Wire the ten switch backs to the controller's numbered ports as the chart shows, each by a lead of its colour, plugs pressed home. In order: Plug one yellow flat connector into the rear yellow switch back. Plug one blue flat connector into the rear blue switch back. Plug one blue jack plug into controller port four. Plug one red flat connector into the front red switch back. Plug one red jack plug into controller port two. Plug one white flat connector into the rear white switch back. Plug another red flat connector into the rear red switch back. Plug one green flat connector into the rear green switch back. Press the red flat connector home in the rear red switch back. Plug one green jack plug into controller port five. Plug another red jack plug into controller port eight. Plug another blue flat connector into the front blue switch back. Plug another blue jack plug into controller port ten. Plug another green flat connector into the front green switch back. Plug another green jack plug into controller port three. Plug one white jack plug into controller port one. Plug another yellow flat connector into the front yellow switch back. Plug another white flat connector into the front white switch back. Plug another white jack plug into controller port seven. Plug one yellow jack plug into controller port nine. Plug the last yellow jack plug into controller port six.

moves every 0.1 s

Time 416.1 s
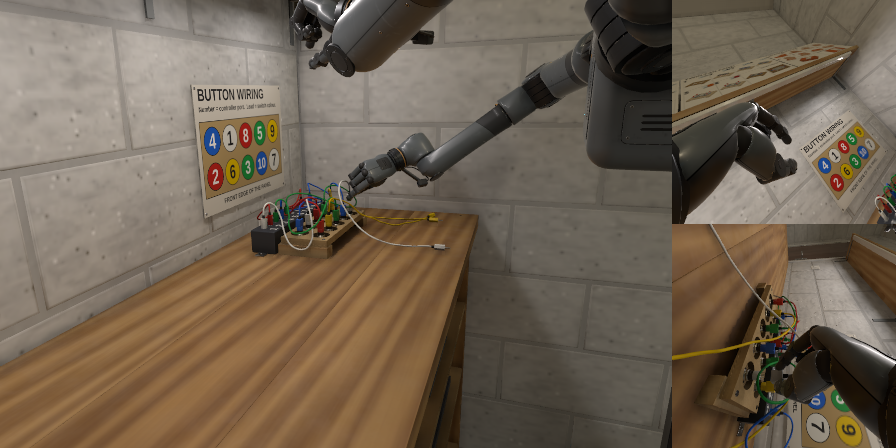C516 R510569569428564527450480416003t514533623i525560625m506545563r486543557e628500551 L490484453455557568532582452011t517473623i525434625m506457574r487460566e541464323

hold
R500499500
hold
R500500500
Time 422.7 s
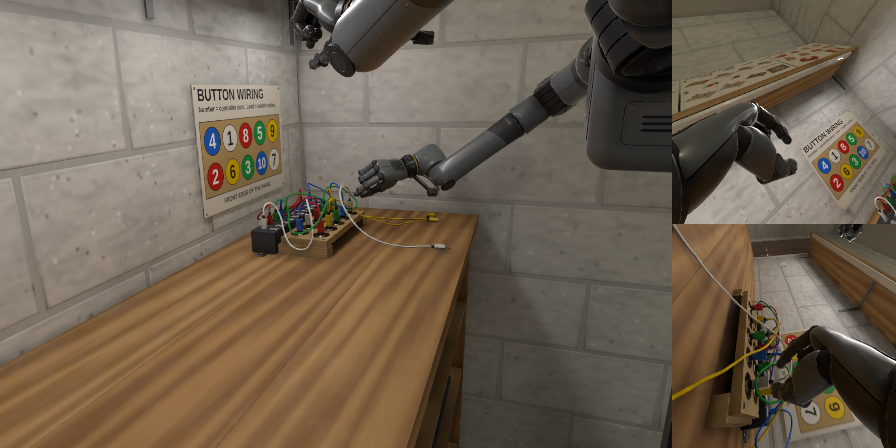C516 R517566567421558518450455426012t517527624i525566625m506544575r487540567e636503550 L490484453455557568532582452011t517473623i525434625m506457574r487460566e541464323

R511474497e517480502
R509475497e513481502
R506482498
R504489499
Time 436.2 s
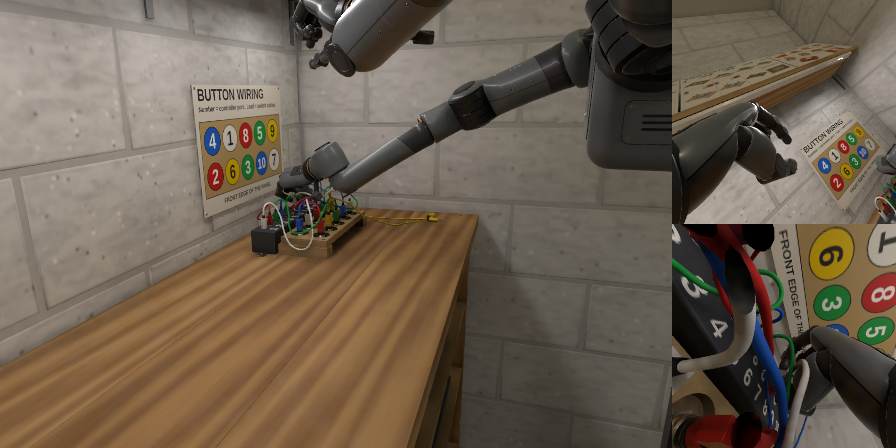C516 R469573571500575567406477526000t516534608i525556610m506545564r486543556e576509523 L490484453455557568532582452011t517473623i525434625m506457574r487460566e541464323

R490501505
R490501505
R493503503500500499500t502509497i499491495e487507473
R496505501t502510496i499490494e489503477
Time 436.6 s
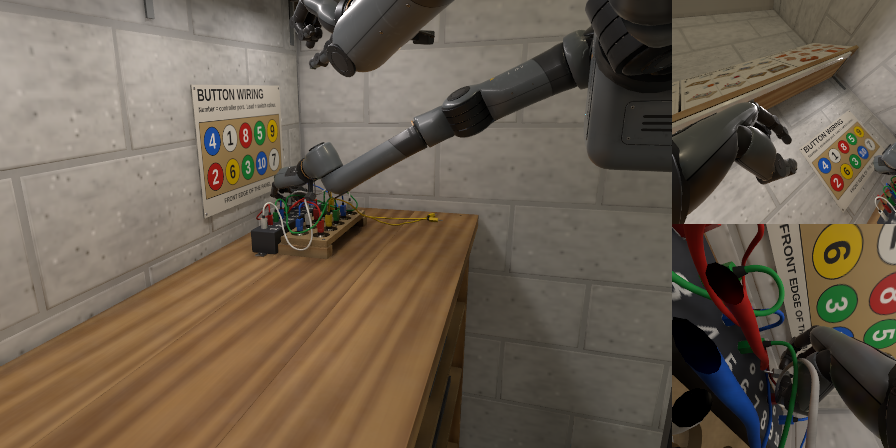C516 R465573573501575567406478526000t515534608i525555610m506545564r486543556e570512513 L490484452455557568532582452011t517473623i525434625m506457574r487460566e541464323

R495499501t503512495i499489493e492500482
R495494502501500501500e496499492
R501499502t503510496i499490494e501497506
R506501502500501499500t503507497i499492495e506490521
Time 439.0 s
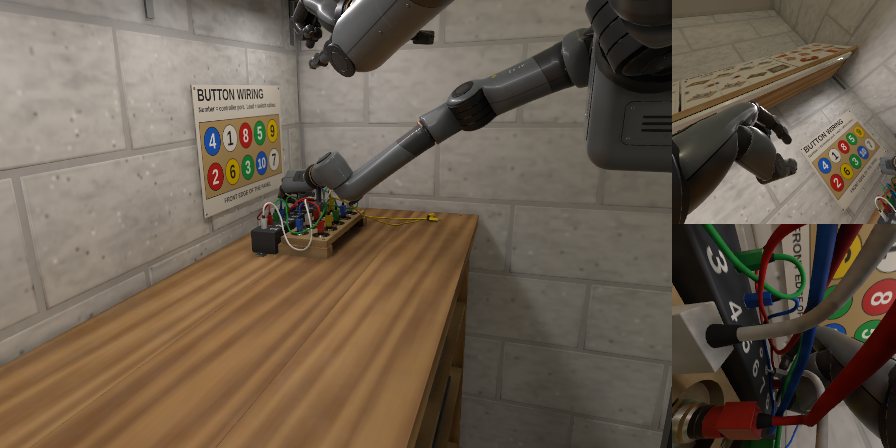C516 R471574573500566575406474523000t515535607i525556610m506545564r486543556e575509522 L490484452455557568532582453011t517473623i525434625m506457574r487460566e541464323

R502502496t503508497i499491495
R501502494i499491494
R500502492499500500500t503510496i499489493
R500502491495500500500t503511495i499488492
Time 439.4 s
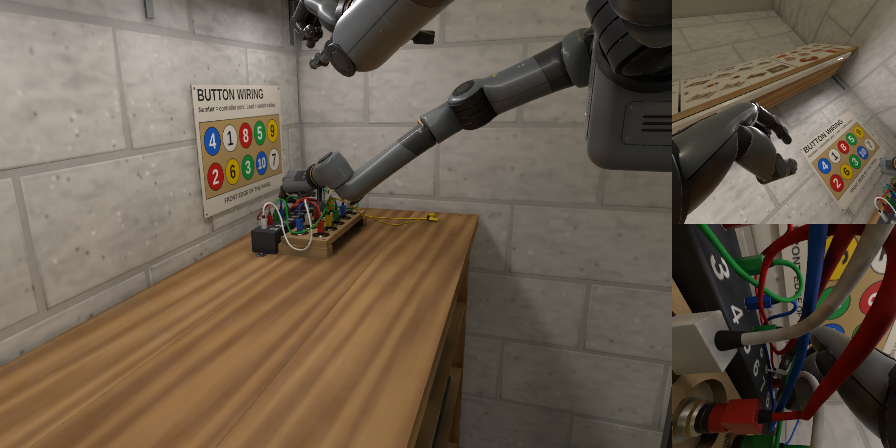C516 R472574572500567574407474524000t515535608i525556611m506545564r486543556e576509523 L491484453455557568531582452011t517473623i525434625m506457574r487460566e541464323

R499502491488499501500t504513494i499486491
R498501491484499501500t505514493i499485490
R499501491484499501500t505514493i499484489
R498501490486499501500i499483489 L500500498
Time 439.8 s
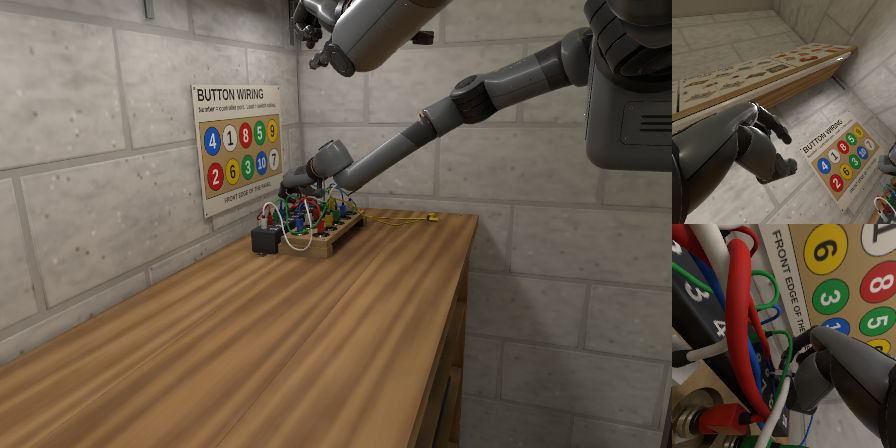C516 R472574570499580561407477529000t513536608i525556611m506545564r486543556e578506527 L490484453455557568531582452011t517473623i525434625m506457574r487460566e541464323

R498501490486499501500t506515492
R499501491488499501500e502493505
hold
hold
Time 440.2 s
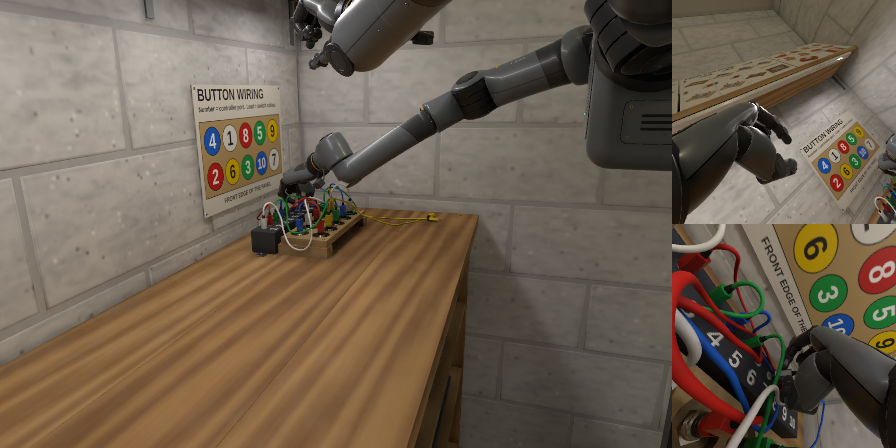C516 R471574569498587549407480532000t512537608i525557612m506545564r486543556e579504529 L490484453455557568531582452011t517473623i525434625m506457574r487460566e541463323

R499502493498499500500
hold
R500502493 L500499499
hold
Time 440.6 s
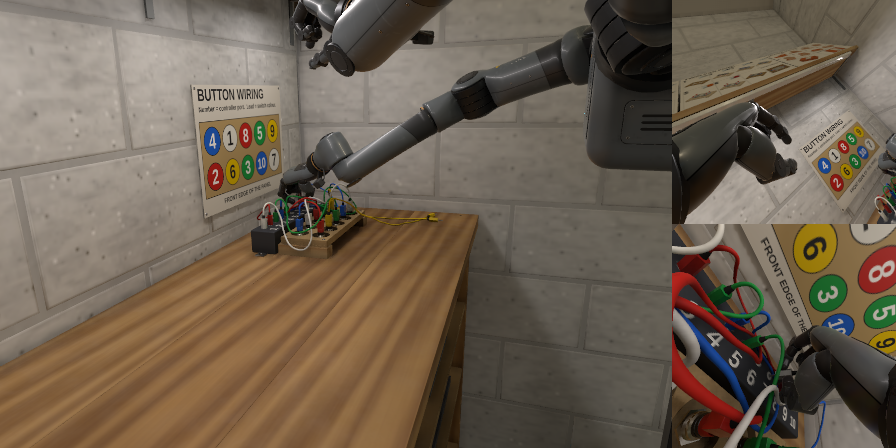C516 R471574569498588548407480532000t512537608i525557612m506545564r486543556e579504529 L490484453455557568532582452011t517473623i525434625m506457574r487460566e541464323

hold
R500502494504499503500
R500503495508499507500
R499505496507500507500
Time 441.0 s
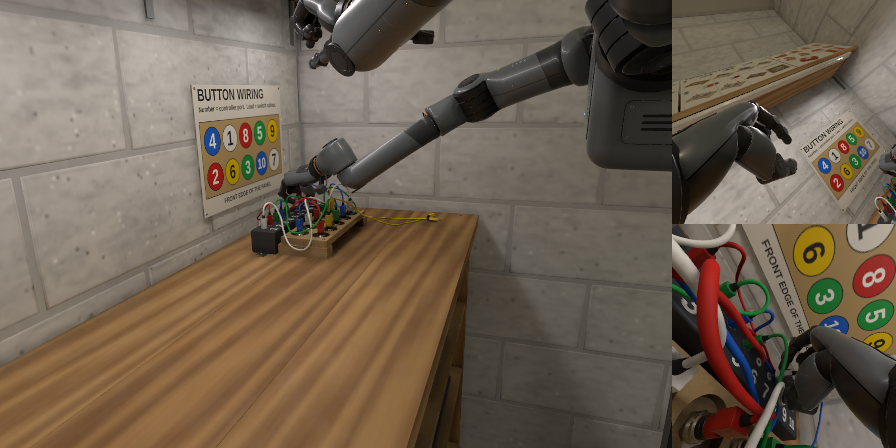C516 R471574569492583555409472530000t512537608i525556611m506545564r486543556e580505530 L490484453455557568532582452011t517473623i525434625m506457574r487460566e541464323

R499506496505500506500
R498508496503499503500
R498509496501499501500
hold
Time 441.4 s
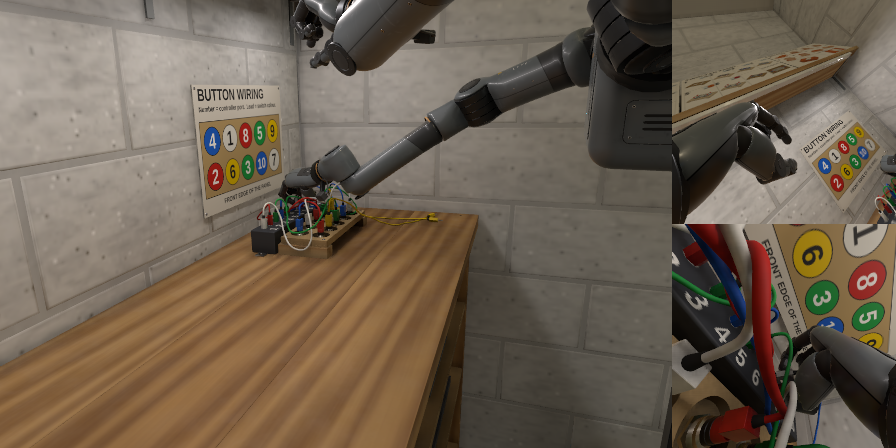C516 R471575569489581558410467529000t511537607i525556611m506545564r486543556e580508529 L491484452454557568531582452011t517473623i525434625m506457574r487460566e541464323

hold
hold
hold
R500506494501499500500
R500504493502499500500
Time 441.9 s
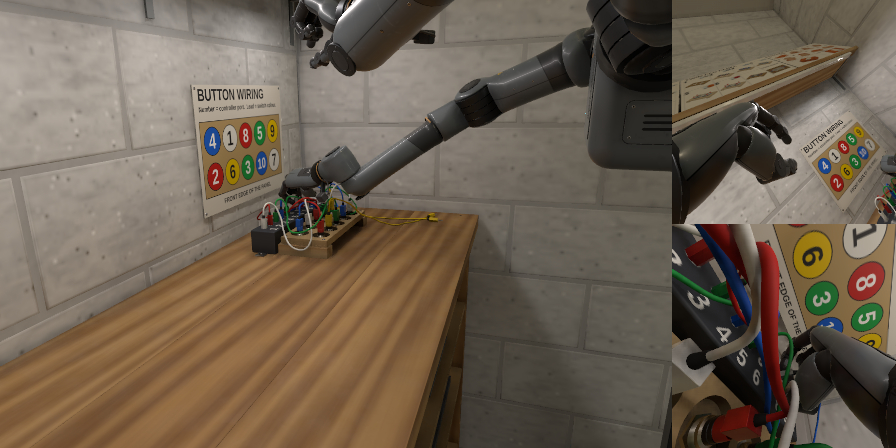C516 R471575569488580559410466528000t511537607i525556611m506545564r486543556e581508529 L491484452455557568531582452011t517473623i525434625m506457574r487460566e541464323

R499504493502499500500
R499505492503499500500
R500505491503500500500
R500506491
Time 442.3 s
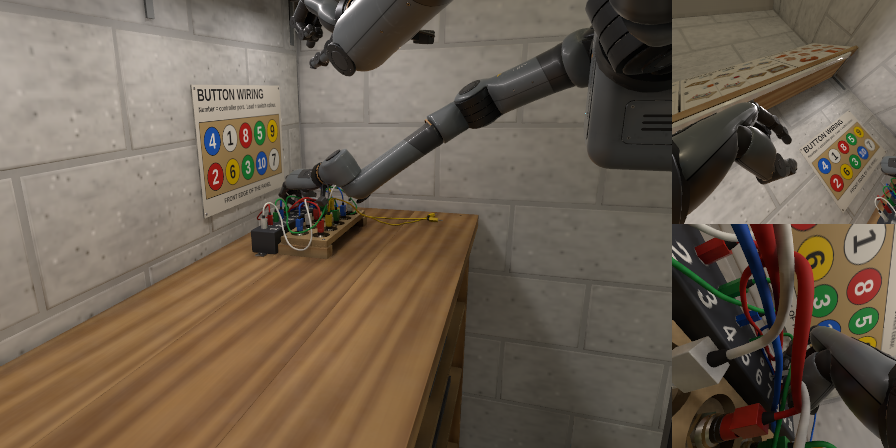C516 R471575569488577563411464527000t511537607i525556611m506545564r486543556e581509529 L491484453455557568531582452011t517473623i525434625m506457574r487460566e541464323

R499507492
R499508492500499499500
R500507493
R500508494
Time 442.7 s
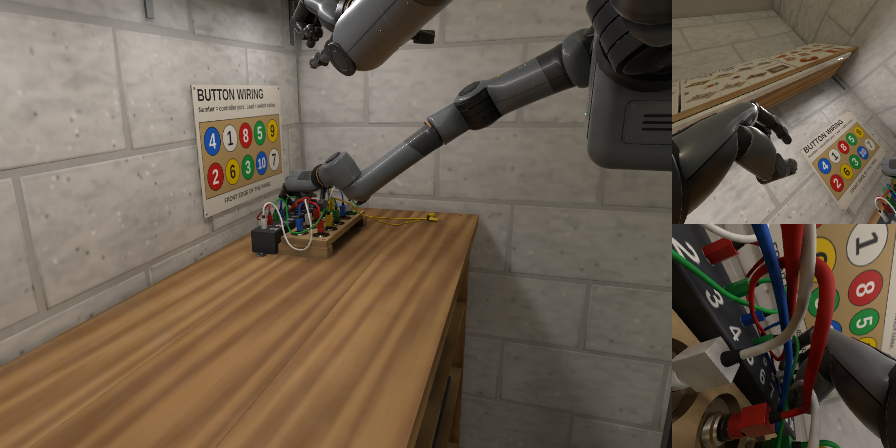C516 R471576568489576564410464527000t511537607i525556611m506545564r486543556e580510528 L491484453455557568531582452011t517473623i525434625m506457574r487460566e541464323

R499508495
hold
hold
R499508493
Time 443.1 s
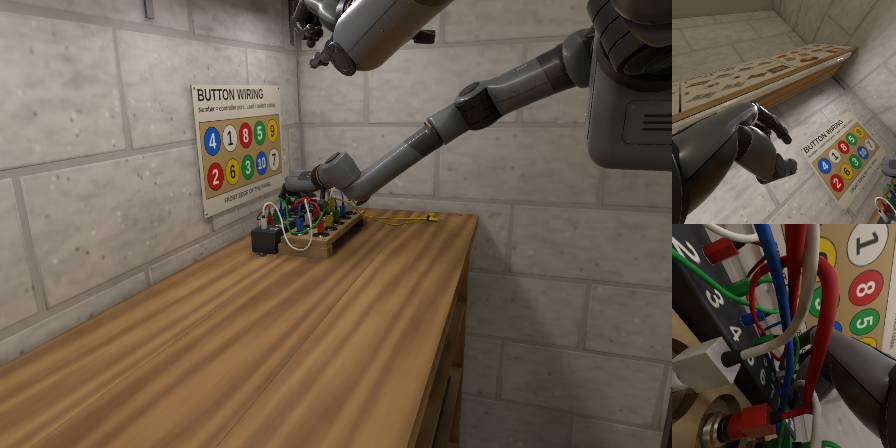C516 R471576568489576564410464527000t511537607i525556611m506545564r486543556e580510528 L491484452454557568531582452011t517473623i525434625m506457574r487460566e541464323

R498508493
R498509493499499500500
R498510493
R499512493
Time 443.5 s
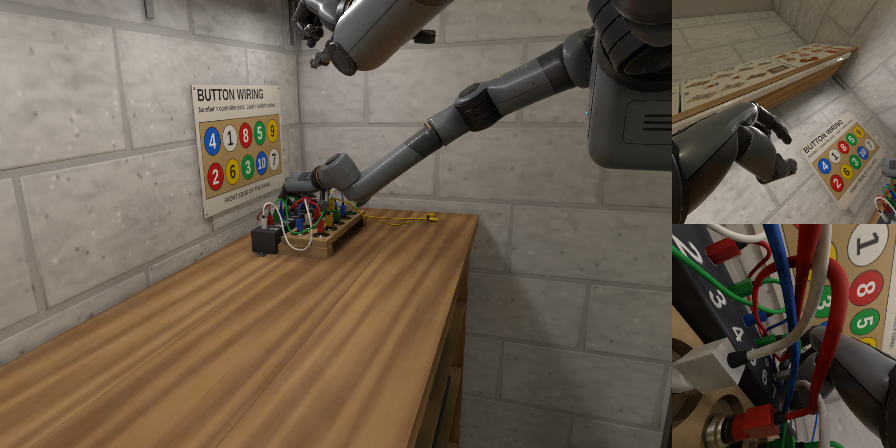C516 R471576568488576564411464527000t510538607i525556611m506545564r486543556e580510527 L491484452454557568531582452011t517473623i525434625m506457574r487460566e541464323

R499513494499499500500
R499513494
R498512494499499500500
R498511493
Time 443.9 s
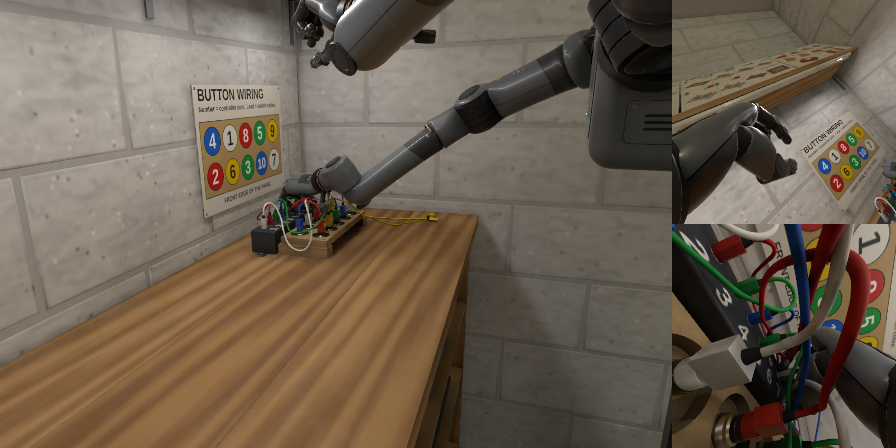C516 R471578568487576564411463526000t510538607i525556611m506545563r486543556e580512526 L491484452454557568531582452011t517473623i525434625m506457574r487460566e541464323

R499512493
hold
R499511494
R499508494
R499505494
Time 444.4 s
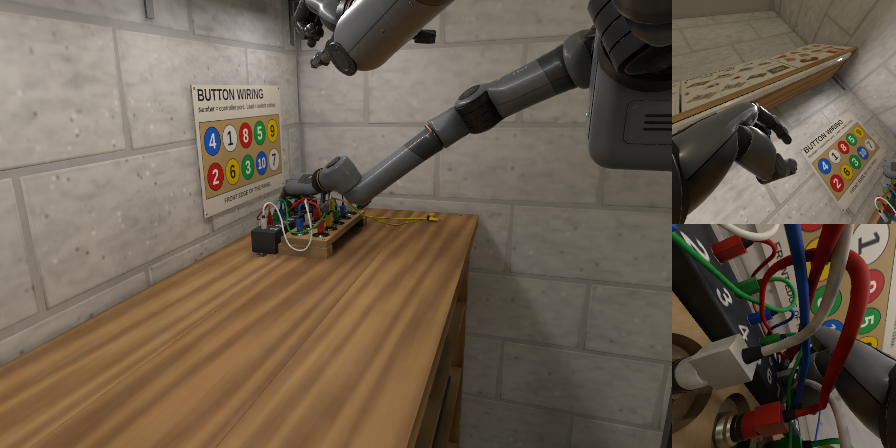C516 R471578568487576564411463526000t510538607i525556611m506545563r486543556e580512526 L491484452454557568531582452011t517473623i525434625m506457574r487460566e541464323

R498502494
R498499494499499499500
R498498494499499499500
Rt509514493i499482488
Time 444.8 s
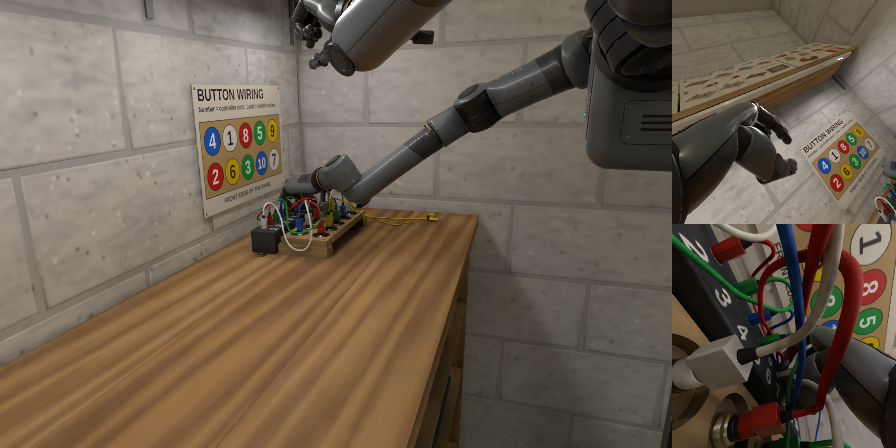C516 R471577568488576563410464526000t510537608i525556612m506545563r486543556e580511527 L490484453455557568532582452011t517473623i525434625m506457574r487460566e541464323

hold
hold
R500499499500500500500t509516492i499482487
hold
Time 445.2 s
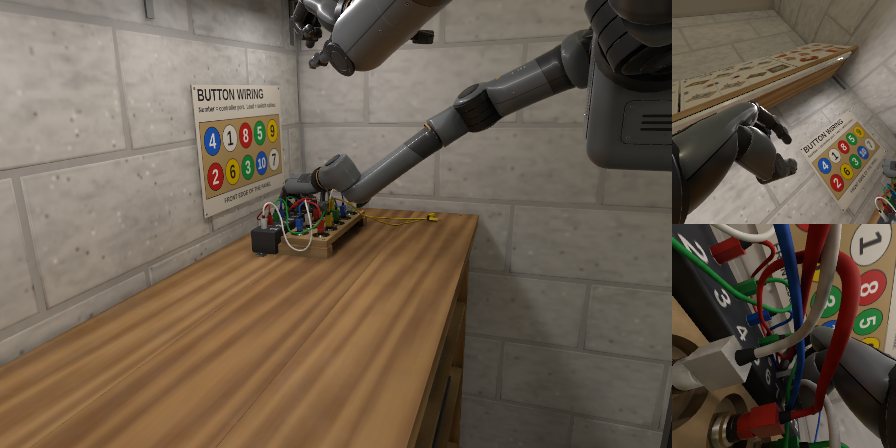C516 R471577568488576563410464526000t510537608i525555612m506545563r486543556e580511527 L490484453454557568532582452011t517473623i525434625m506457574r487460566e541464323

hold
hold
R500500500
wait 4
Rt507512495i499486491m500500501r500499501
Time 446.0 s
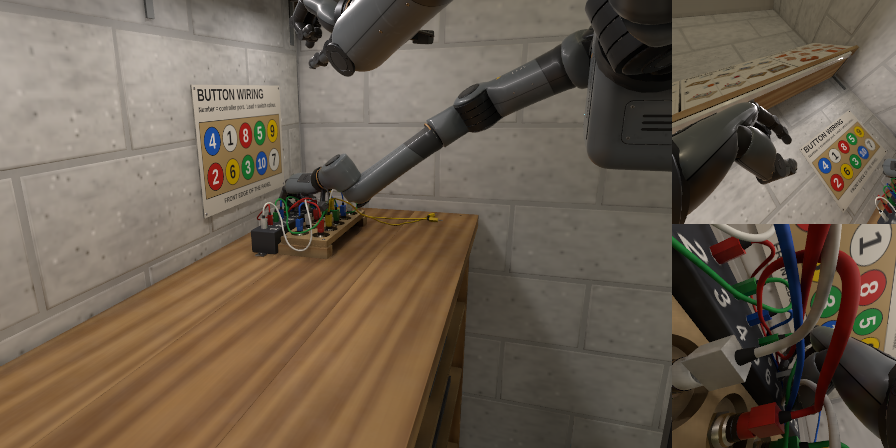C516 R471577568488576563410464526000t510537608i525555612m506545563r486543556e580511527 L490484452455557568532582452011t517473623i525434625m506457574r487460566e541464323

Rt505496505i500504503m500499505r500499505
Rt507476510i502522507m500500506r500498509
Rt503474509i503528507m500499508r500499507
Rt504473506i503529505m500500507r500499505
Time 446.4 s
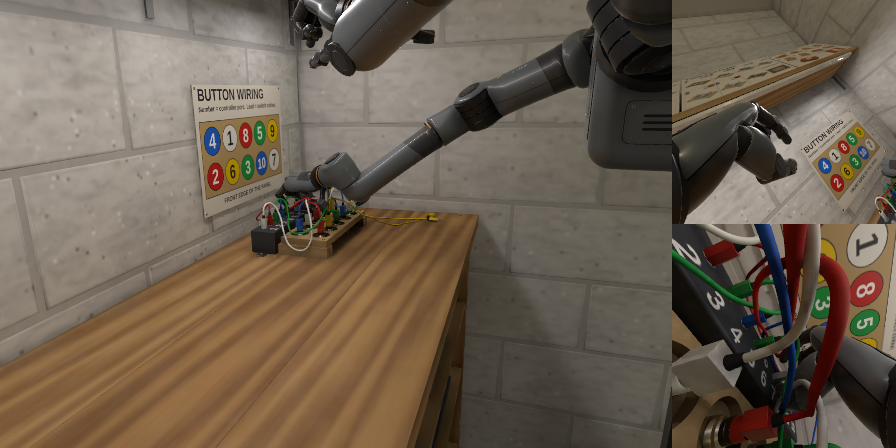C516 R471576568488576564411464526017t514526615i526574619m506544570r487541564e580510527 L490484452455557568531582453011t517473623i525434625m506457574r487460566e541464323

Rt504473504i501514502r500499503
Rt505471502i500504500
Rt507471501i500499500
Rt508471499
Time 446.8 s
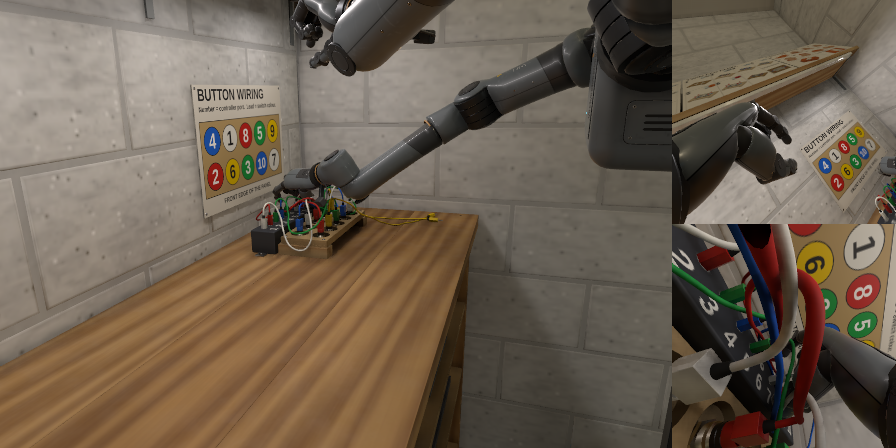C516 R470574568488576564410464526036t512513619i527587620m506544575r487540567e580510527 L491484452454557569531582453011t517473623i525434625m506457574r487460566e541464323

Rt510473498
Rt511473498
Rt512474498
R504513498t513475497
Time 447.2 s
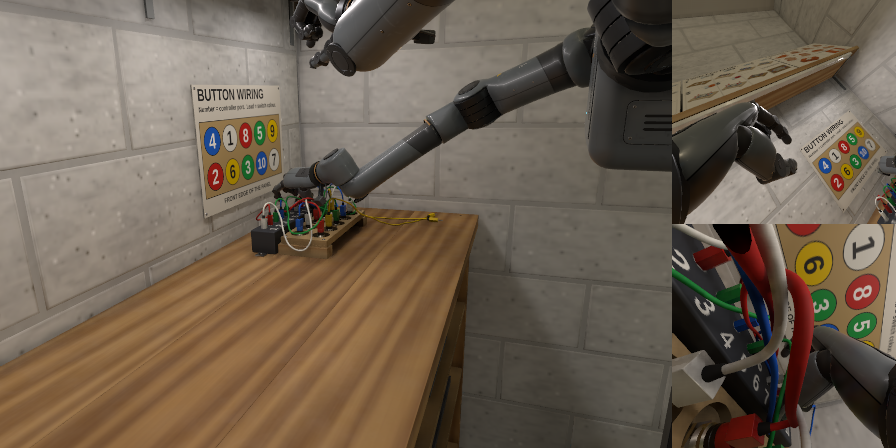C516 R470573568488576564410464526041t513508619i527587620m506544575r487540567e580509527 L491484452454557569531582453011t517473623i525434625m506457574r487460566e541464323

R503512494t513475497
R503509492t514476497
R503505491t515481497
R502501490t515486497
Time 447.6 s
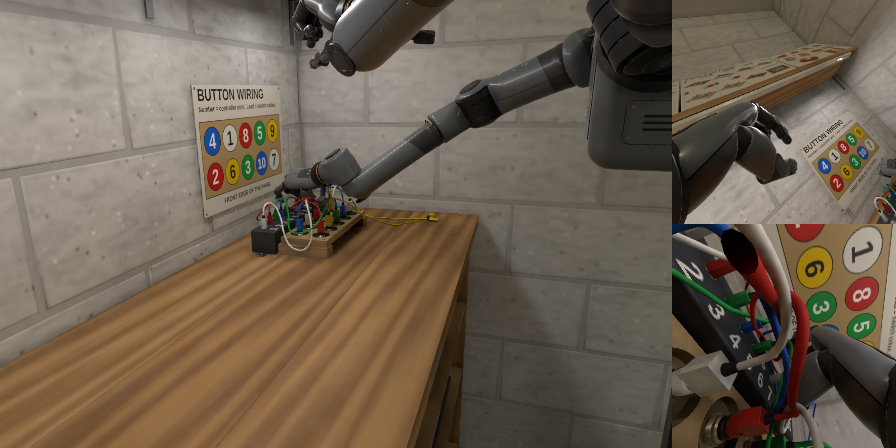C516 R471574565489577563410465526057t525491618i527587620m506544575r487540567e581509529 L490484453455557568531582452011t517473623i525434625m506457574r487460566e541464323

R500490492t507495498 L499500500
R500482491500500501500t501499499
R501480490t499499499
R501480492t497499499 L501500497
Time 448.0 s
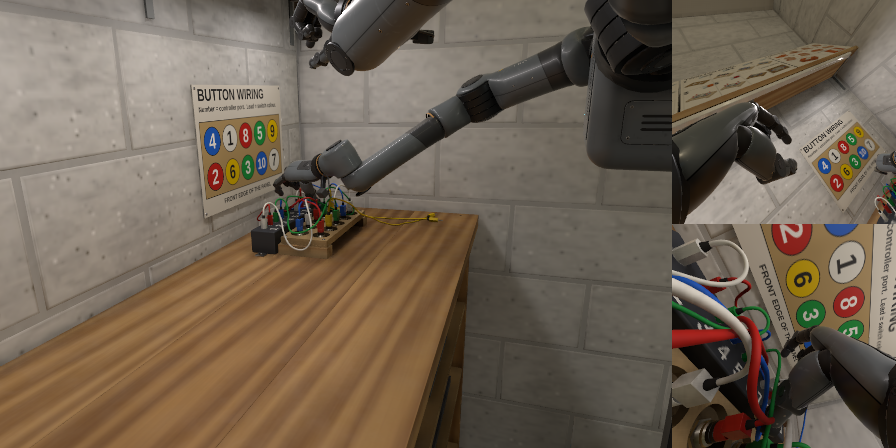C516 R471568562488576563410464526057t526491617i527587620m506544575r487540567e583506532 L490484452455557569531582452011t517473623i525434625m506457574r487460566e541463323

R500480494t495500500
R500480497t492500500e503486507
R501480498t493506502e503485507 L500500501
R502479499t495510502
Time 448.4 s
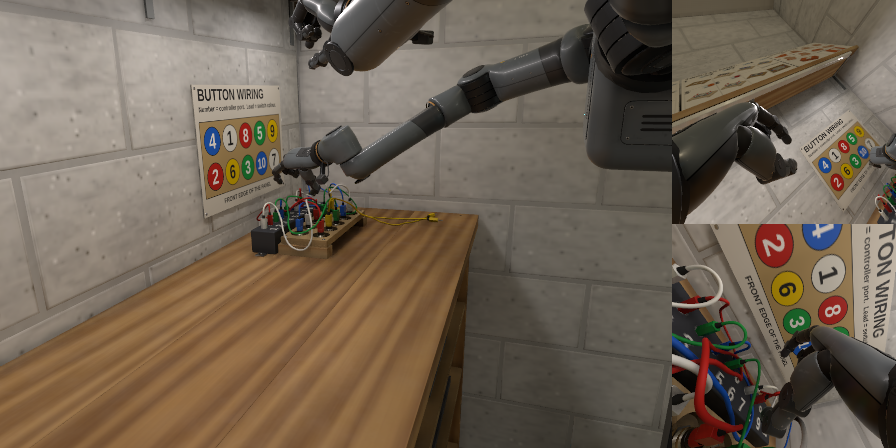C516 R471559560488577563410464526054t518495618i527587620m506544575r487540567e584501535 L490484452455557568532582452011t517473623i525434625m506457574r487460566e542463323

R502477499t498511502 L501500501
R501477500t499509501 L501500501
R500480499
R500484500
